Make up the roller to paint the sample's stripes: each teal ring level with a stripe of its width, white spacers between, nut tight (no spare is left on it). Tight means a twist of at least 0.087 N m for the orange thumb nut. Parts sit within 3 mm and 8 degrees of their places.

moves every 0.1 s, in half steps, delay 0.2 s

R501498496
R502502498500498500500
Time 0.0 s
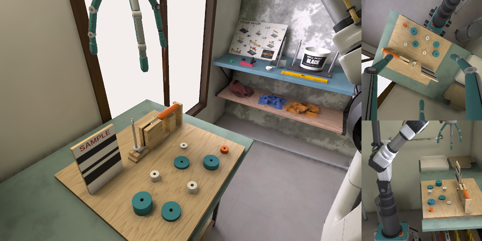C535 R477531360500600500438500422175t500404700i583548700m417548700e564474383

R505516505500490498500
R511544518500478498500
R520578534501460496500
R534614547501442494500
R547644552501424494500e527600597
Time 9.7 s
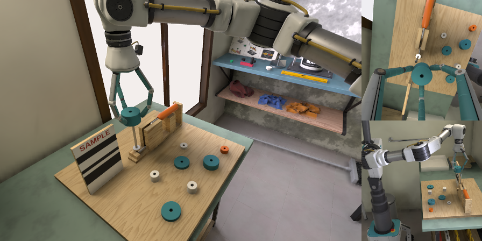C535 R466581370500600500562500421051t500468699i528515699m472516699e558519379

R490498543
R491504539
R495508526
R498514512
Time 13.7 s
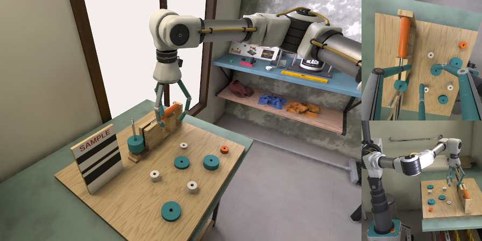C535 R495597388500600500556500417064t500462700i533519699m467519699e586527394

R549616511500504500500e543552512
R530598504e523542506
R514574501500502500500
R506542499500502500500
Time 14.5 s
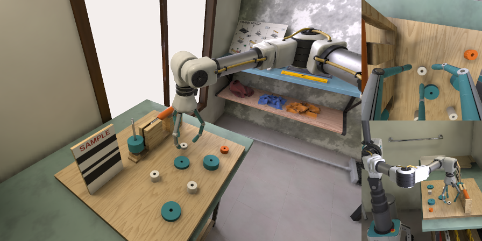C535 R507623391500600500554500416064t500462700i533519699m467519699e598539398

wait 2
R498516498t500506500i496497501m504497501
R498530498t500512500i491495501m509494501
R498534498t500513499i490494500m510494500
R500524498t500513500i489494500m511494500
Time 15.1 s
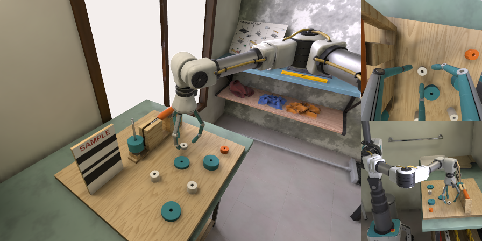C535 R507625391500600500554500416058t500465700i531518700m469518700e598539398

Rt500503499i497498499m503498499
R501504496t500506499i492495498m508495498
Rt500503500i496498500m503498500
Rt500502500i498499500m502499500
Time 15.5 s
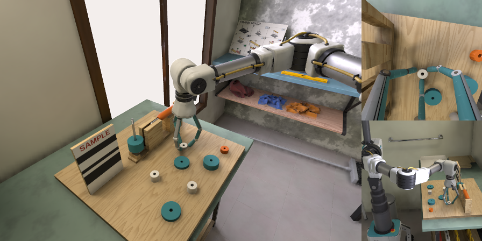C535 R507629391500600500554500416033t500478699i521512699m480512699e598542397

Rt500503499i494497498m506497498
Rt500508497i488494496m512494496
R500496498
R500482498i489494496
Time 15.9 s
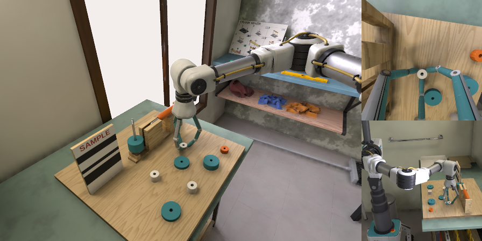C535 R507629391500600500554500416026t500481699i518510699m482509699e598542397

R498462498500498500500
R491430494500496500500
R481402490500494500500e486458497
R464384485500494500500e467450494
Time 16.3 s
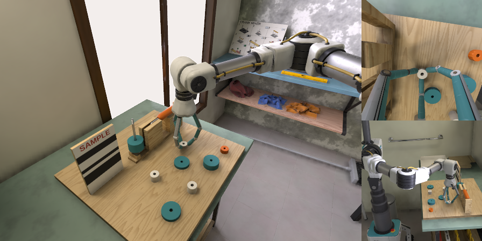C535 R507626391500600500554500416025t500482698i517509698m483509698e598541397

R447380480500494500500e447448488
R427386474500494500500e432448481
R414394472500494500500
R406400468500494498500
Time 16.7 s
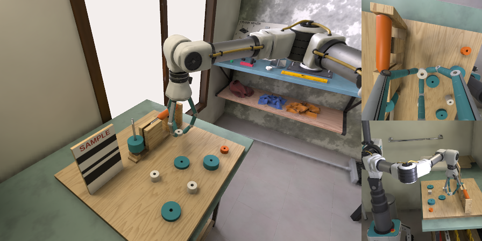C535 R501609389500600500557500418025t500482698i517509698m483509698e594534397

R400404467502494500500
R400410467502494500500
R404418468502494500500
R422438471
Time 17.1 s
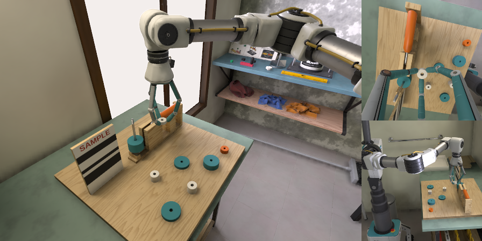C535 R486594385500600500559500420025t500482698i517509698m483509698e579526392

R439458476500496500500
R464476485
hold
hold
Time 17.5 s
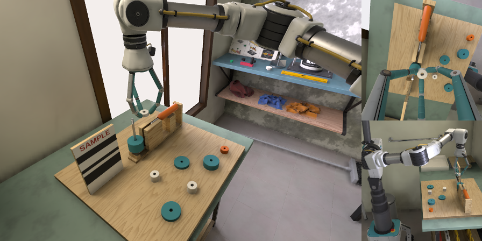C535 R473584381501600500561499421025t500482698i517509698m483509698e566522385

Rm512496496
hold
hold
R481496490
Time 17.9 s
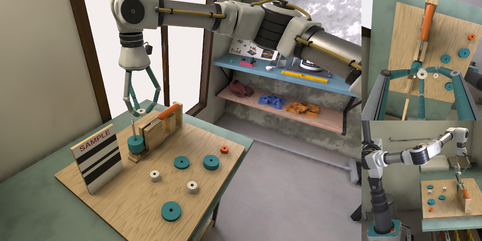C535 R472583380500600500562500421025t500482698i517509698m483509698e563521383

R464496485i488495496e464494475
R455500481
R459504482
R474510487
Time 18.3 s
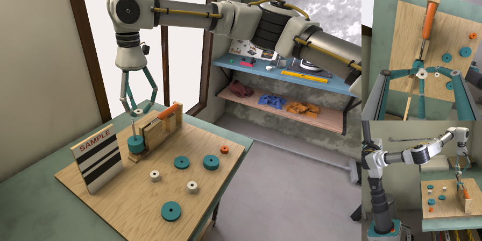C535 R470583380500600500562500421025t500482698i518509698m483509698e561521382

R487516493
R496518497
R498522498
R501538496
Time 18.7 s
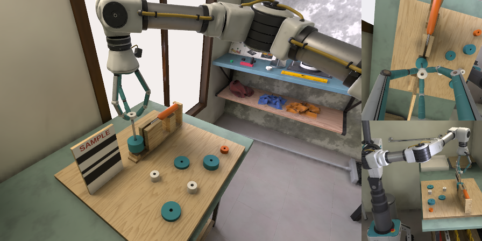C535 R464585378501600500562499421025t500483698i518509698m483509698e556521379

R501562496
R501588496
R500602498e502550509
R502594498t500506498i487496496m511495496
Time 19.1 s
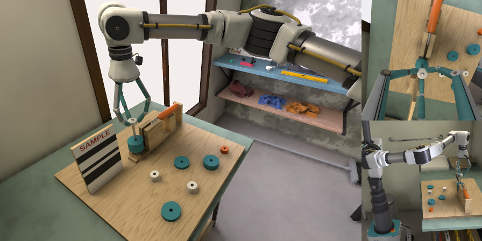C535 R464591378500600500562500421025t500483698i518509698m483509698e556524379

R502574498
R501544496
hold
R501506496
